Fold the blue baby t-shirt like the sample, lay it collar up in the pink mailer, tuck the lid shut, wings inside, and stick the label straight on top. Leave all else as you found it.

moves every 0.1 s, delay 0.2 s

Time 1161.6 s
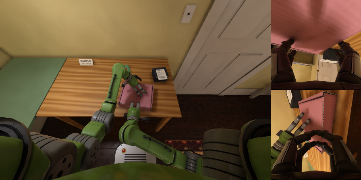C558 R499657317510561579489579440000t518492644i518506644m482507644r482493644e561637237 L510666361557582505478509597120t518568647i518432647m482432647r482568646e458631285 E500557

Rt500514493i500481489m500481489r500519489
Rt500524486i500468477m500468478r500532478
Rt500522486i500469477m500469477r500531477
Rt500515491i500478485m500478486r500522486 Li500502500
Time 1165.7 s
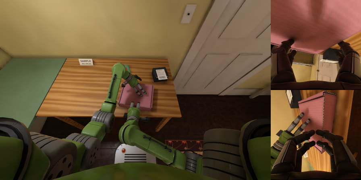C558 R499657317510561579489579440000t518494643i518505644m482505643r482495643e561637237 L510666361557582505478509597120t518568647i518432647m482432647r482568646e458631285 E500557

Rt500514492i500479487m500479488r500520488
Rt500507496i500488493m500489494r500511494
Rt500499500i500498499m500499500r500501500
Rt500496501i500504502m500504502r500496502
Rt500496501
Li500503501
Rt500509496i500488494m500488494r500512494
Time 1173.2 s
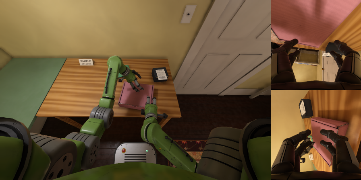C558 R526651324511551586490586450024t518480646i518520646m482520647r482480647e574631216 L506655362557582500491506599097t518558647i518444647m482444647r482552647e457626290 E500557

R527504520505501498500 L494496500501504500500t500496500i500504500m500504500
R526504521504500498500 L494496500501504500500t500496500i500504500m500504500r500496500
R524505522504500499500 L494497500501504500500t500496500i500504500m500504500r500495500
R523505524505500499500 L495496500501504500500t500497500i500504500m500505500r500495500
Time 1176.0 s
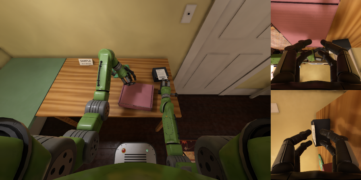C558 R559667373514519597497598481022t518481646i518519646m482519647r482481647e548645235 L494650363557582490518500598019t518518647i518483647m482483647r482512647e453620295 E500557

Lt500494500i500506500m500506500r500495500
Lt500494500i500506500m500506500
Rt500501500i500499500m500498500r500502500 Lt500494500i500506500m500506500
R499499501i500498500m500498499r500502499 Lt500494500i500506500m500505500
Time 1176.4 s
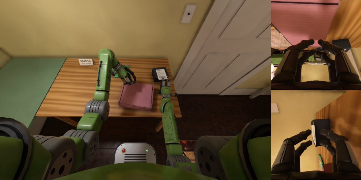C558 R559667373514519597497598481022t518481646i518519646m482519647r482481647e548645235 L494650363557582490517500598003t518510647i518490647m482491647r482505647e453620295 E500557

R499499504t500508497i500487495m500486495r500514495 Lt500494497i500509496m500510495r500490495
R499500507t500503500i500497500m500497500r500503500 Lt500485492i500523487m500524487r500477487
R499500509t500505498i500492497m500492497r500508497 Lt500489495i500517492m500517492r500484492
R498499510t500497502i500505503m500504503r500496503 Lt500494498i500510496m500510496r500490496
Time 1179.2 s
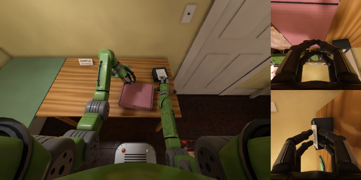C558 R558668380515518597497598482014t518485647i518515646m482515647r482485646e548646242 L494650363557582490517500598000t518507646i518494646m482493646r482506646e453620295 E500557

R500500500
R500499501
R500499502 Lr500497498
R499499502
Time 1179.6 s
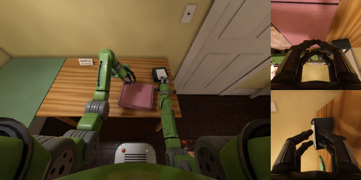C558 R558668380515518597497598482014t518485647i518515646m482515647r482485646e548646242 L494650363557582490517500598000t518507646i518494646m482493646r482506646e453620295 E500557

R499499502 Lm500503498
R499499503
R500499503
R500499502
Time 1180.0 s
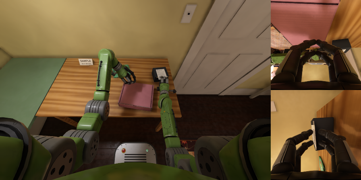C558 R558668382515518597497598482014t518485647i518515646m482515647r482485646e548646244 L494650363557582490517500598000t518507646i518494646m482493646r482506646e453620295 E500557

R500499501
R499499501
hold
hold
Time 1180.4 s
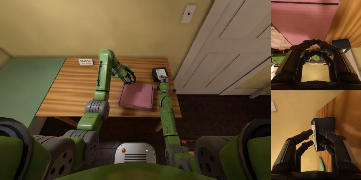C558 R557668383515518597497598482014t518485647i518515646m482515647r482485646e548646245 L494650363557582490517500598000t518507646i518494646m482493646r482506646e453620295 E500557

R500500499
hold
hold
hold
R500498499t500505500i500495500m500495500r500505500
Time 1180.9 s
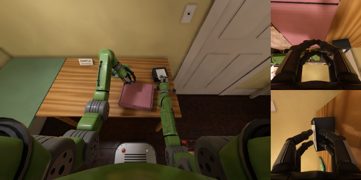C558 R557668383515518597497598482014t518485647i518515646m482515647r482485646e548646245 L494650363557582490517500598000t518507646i518494646m482493646r482506646e453620295 E500557

hold
Rt500505500i500495500m500495500
Rt500505500i500495500m500495500r500505500
Rt500505500i500495500m500495500r500505500
Rt500505500i500495500m500495500r500505500
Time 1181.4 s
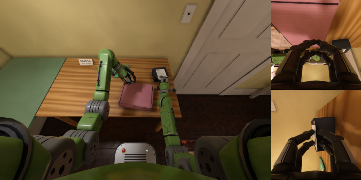C558 R558668383515518597497598482003t518491647i518510647m482510647r482490646e548646245 L494650363557582490517500598000t518507646i518494646m482493646r482506646e453620295 E500557

Rt500501500i500498500m500498500r500503500
Rt500506497i500491496m500491496r500508496
Rt500512493i500482490m500483490r500516491 Li500503499
Rt500517491i500477487m500478487r500522488
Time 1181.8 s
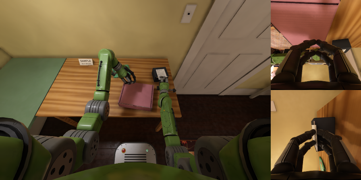C558 R558667383515518597497598482000t518493647i518507647m482507647r482493647e548646245 L494650363557582490518500598000t518507646i518494646m482493646r482506646e453620295 E500557

Rt500516491i500479488r500520489
Ri500480489 Lt500498498i500503498
hold
Lm500504499
Lt500498499
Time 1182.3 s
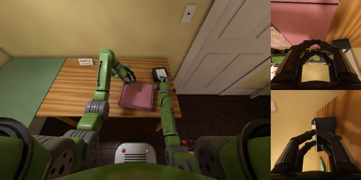C558 R558667383515518597497598482000t518495646i518506646m482505646r482494646e548646245 L494650363557582490517500598000t518507645i518494646m482493646r482506646e453620295 E500557

R500498499
R500497499
R500495499
R500493499
R499491499
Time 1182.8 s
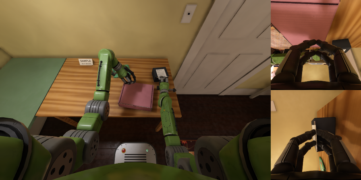C558 R558667383515519597497598481000t518495646i518506646m482506646r482495645e548645245 L494650363557582490517500598000t518507645i518494646m482493646r482506646e453620295 E500557

R499490500 Li500504499
R500489500r500516491
R500488501
R500489501m500474486r500511494
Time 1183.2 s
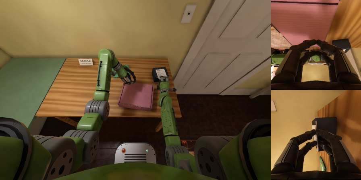C558 R557665383515519597497598481000t518495646i518506646m482511648r482499644e548645244 L494650363557582490517500598000t518507645i518494646m482493646r482506646e453620295 E500557

R500489500
R500490499m500472484r500508495
R500490498
R499489497
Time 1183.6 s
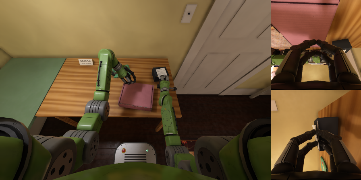C558 R558662383515519597497598481000t518495646i518506646m482512648r482500643e548644244 L494650362557582490517500598000t518507645i518494646m482493646r482506646e453620294 E500557

R499489497m500470483r500506497 Lm500503498
R499491497m500469481
R500501496m500474484r500511495
hold
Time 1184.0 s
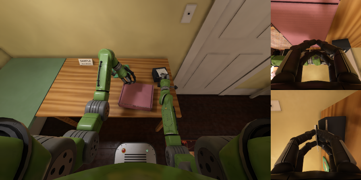C558 R557659383515518597497598482000t519495646i518506646m482507646r482496644e548644245 L494650363557582490518500598000t518507645i518494646m482493646r482506646e453620295 E500557

Ri500479488m500476486r500514494
hold
hold
hold
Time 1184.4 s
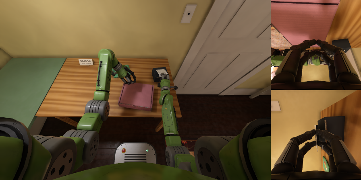C558 R558659383515518597497598482000t519495646i518506646m482506646r482496644e548644245 L494650363557582490518500598000t518507645i518494646m482493645r482506646e453620295 E500557

hold
R500498499
R500497498
R500495497
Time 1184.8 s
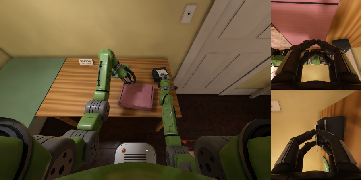C558 R558658383515518597497598482000t519495646i518506646m482506646r482496644e548644245 L494650363557582490518500598000t518507645i518494646m482493645r482506646e453620295 E500557

R500493497m500476485r500513495
R500492497
R500492497
R500493497
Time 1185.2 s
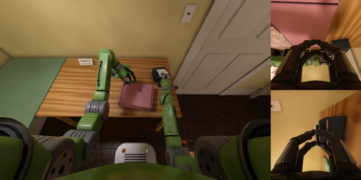C558 R558656382515518597497598482000t519495646i518506646m482506646r482495644e548644244 L494650363557582490518500598000t518507645i518494646m482493645r482506646e453620295 E500557

R500495498
hold
hold
hold
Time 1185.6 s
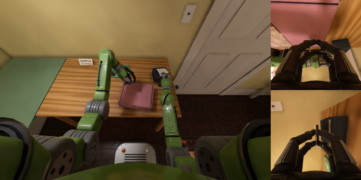C558 R558654382515518597497598482000t519495646i518506646m482506646r482495645e548643243 L494650363557582490518500598000t518507645i518494646m482493645r482506646e453620295 E500557

hold
Le500490500
Re500501501 Le500484498
Re500502501 Le500480496
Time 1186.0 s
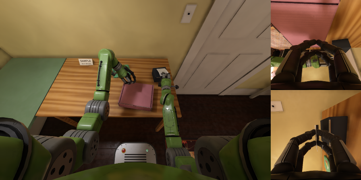C558 R558655381515518597497598482000t519495646i518506646m482506646r482495645e548643243 L494650363557582490518500598000t518507645i518494646m482493645r482506646e453619295 E500557

Le499481498
Re500502501 Le500482498
Re500503501 Le500478498
Rm500475485r500512495e500503501 Le500478498
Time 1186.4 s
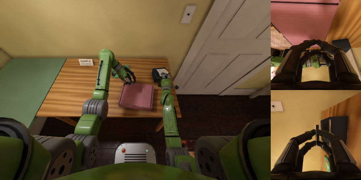C558 R558656382515518597497598482000t519495646i518506646m482506646r482495645e548645243 L494651363557582490518500598000t518507645i518494646m482493645r482506646e453612293 E500557

Re500503501 Le500479499
Re500503501 Le500478500
Re500503501 L500499499e500477501
Re500502502 Le500479501
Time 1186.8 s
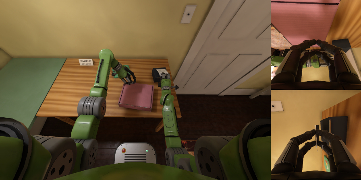C558 R558655382515518597497598482000t519495646i518506646m482506646r482495645e548646243 L494651363557582490518500598000t518507645i518494646m482493645r482506646e453603292 E500557

hold
hold
Li500503499r500496499
hold
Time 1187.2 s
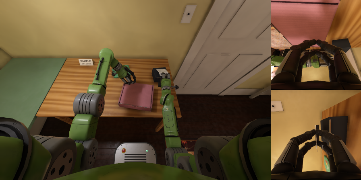C558 R558655382515518597497598482000t519495646i518506646m482506646r482495645e548647243 L494650363557582490518500598000t518507645i518494646m482493645r482506646e453597292 E500557

Lm500504499
R500498496
R500495491
R499492484499501500500
R497490478
R496489474500502500500
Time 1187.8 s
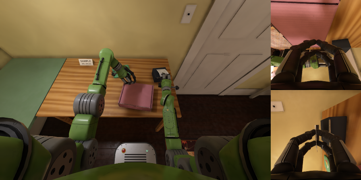C558 R557653378515519597497598481000t519495646i518506646m482505646r482495645e548646240 L494651363557582490518500598000t518507645i518494646m482493646r482506646e453597292 E500557

R496490474500502500500
R493492477499502500500
R490495478498502500500
R487496479498503500500
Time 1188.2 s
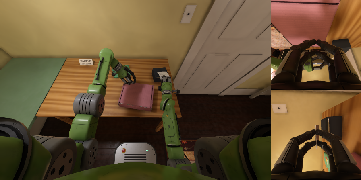C558 R555650367518520596496598480000t519495646i518506646m482505646r482495645e548645230 L494650363557582490518500598000t518507645i518494646m482493646r482506646e453597292 E500557

R484496479498503500500
R481496479498503500500
R478496480499504500500
R476497481499504500500
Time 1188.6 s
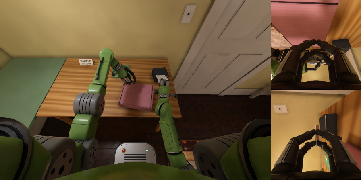C558 R549648358522524595495597477000t519495646i518506646m482505646r482495645e552644224 L494650363557582490518500598000t518507645i518494646m482493646r482506646e453597292 E500557

R475497482498503500500
R474497484498503500500
R474499486498503499500
R474500487498503499500
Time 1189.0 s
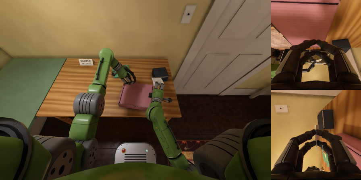C558 R538647351527526593494597475000t519495646i518506646m482505646r482495645e557644225 L494650363557582490518500598000t518507645i518494646m482493646r482506646e453597292 E500557

R475500488498503500500
R475502489498503501500
R475504490497503500500 Lm500503498
R475504491497503500500 Li500504498r500497498
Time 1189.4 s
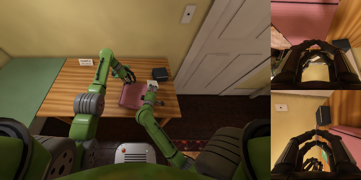C558 R527647345532528591493596473000t519495646i518506646m482505646r482495645e557645232 L494650363557582490518500598000t518507645i518494646m482493646r482506646e453597292 E500557

R474505491498503500500
R474507491498503500500
R474508492498503500500
R473509494498503500500
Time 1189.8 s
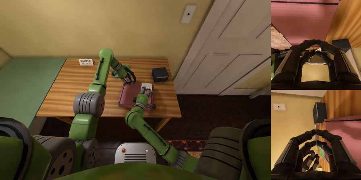C558 R515650341536531588491595470000t519495646i518506646m482505646r482495645e553646239 L495650363557582490518500598000t518507646i518494646m482493645r482506645e453597292 E500557

R473510495498503500500 Li500503499
R475510495498502500500 Lt500501501i500499501m500498501r500502501
R480508496498502500500
R488505498i500478487m500475484 Lt500500501
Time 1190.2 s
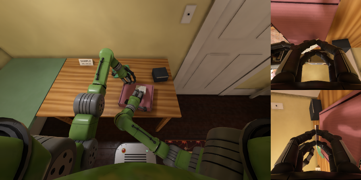C558 R504655339540533586491594468000t519495646i518506646m482505646r482495645e544646245 L495651363557582490518500598000t518508646i518494647m482492646r482507646e453597292 E500557

R495501499 Lt500498500m500500501r500500501
Li500501500m500501501r500499501
Lt500498500m500502500r500498500
Lt500492495i500514493m500512493r500488493
